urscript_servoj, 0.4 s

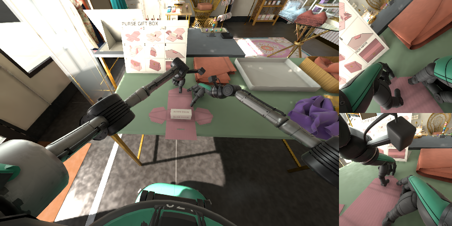R joints 58 35 -62 77 82 -34 27, 613 -39 810, -11 67 -73, 99 17 0, 72, tips 16 -13 122, 16 104 124, 6 44 74, -10 41 66, -21 39 60. L joints 68 1 -52 47 21 -67 43, 683 22 799, -7 0 -100, -100 -6 7, 20, tips 17 -24 106, 16 -74 108, 6 -44 74, -10 -40 66, -21 -39 59. Torso joints 226. Base. Camera 141 11 1268, 60 9 -80, 13 -99 -2
servoj([1.0112, 0.6035, -1.0824, 1.3375, 1.4331, -0.5930, 0.4687]) # right
rq_move(64) # right
set_thumb([0.016, -0.013, 0.122]) # right
set_index([0.016, 0.104, 0.124]) # right
set_middle([0.006, 0.044, 0.074]) # right
set_ring([-0.010, 0.041, 0.066]) # right
set_little([-0.021, 0.039, 0.060]) # right
servoj([1.1832, 0.0130, -0.9138, 0.8268, 0.3750, -1.1762, 0.7422]) # left
rq_move(202) # left
set_thumb([0.017, -0.024, 0.106]) # left
set_index([0.016, -0.074, 0.108]) # left
set_middle([0.006, -0.044, 0.074]) # left
set_ring([-0.010, -0.040, 0.066]) # left
set_little([-0.021, -0.039, 0.059]) # left
set_torso([0.226])
set_base([0.000, 0.000, 0.0000])

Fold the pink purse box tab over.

servoj([1.0091, 0.5971, -1.0873, 1.3223, 1.4329, -0.5980, 0.4641]) # right
rq_move(60) # right
set_thumb([0.010, -0.012, 0.122]) # right
set_index([0.012, 0.110, 0.121]) # right
servoj([1.1829, 0.0121, -0.9138, 0.8274, 0.3777, -1.1849, 0.7417]) # left
rq_move(244) # left
set_thumb([0.017, -0.024, 0.107]) # left
set_index([0.017, -0.063, 0.106]) # left
set_base([0.000, 0.000, -0.0001])
